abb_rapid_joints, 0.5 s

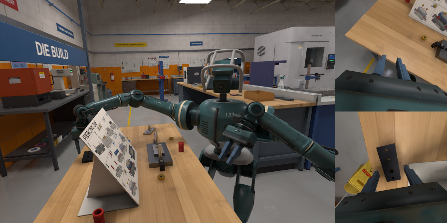R joints -52 133 21 47 -45 83 110, 507 -563 46, -1 0 -100, -77 63 1, 68. L joints 73 44 -42 135 -107 99 47, 408 121 117, 56 -33 -76, -51 -86 -1, 29. Torso joints 266. Base. Camera 1029 275 445, -82 -52 -23, -53 85 -4
T_ROB_R: MoveAbsJ [-51.8,132.9,20.8,46.9,-45.4,83.2,110.3], vmax, fine, tool0;
T_ROB_R: g_MoveTo 68.0;
T_ROB_L: MoveAbsJ [72.5,44.5,-42.3,135.0,-107.4,98.7,46.7], vmax, fine, tool0;
T_ROB_L: g_MoveTo 28.8;
Set_torso [265.8];
Set_base [0.0,0.0,0.0];

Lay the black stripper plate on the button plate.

T_ROB_R: MoveAbsJ [-52.4,131.8,20.3,48.0,-45.4,81.1,111.2], vmax, fine, tool0;
